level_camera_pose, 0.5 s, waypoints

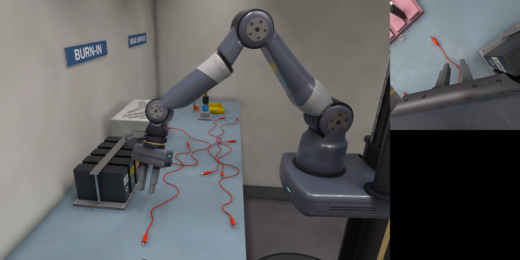R -137 464 718, -17 93 -32, -89 0 45, 25. Camera 557, 0 37 93, 100 -1 0
R466616429483593468411500545025

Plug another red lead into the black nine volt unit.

R465622406497593463400500508025
